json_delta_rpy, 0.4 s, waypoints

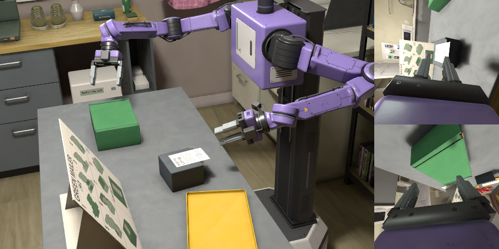R 665 -99 168, 27 56 -79, -91 42 -1, 94. L 369 405 137, 89 -31 -34, -34 4 -94, 32. Base. Camera 808 1725 923, -21 -86 -47, -96 27 -5

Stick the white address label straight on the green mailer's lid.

{"right": {"position": {"x": 0.1, "y": 0.5, "z": 0.1}, "rotation": {"roll": -0.1, "pitch": 0.1, "yaw": -0.3}}, "left": {"position": {"x": 28.8, "y": -6.8, "z": -53.6}, "rotation": {"roll": -3.8, "pitch": -11.2, "yaw": 1.0}}, "base": {"forward": 0.1, "left": 0.0, "turn_left": 0.0}}
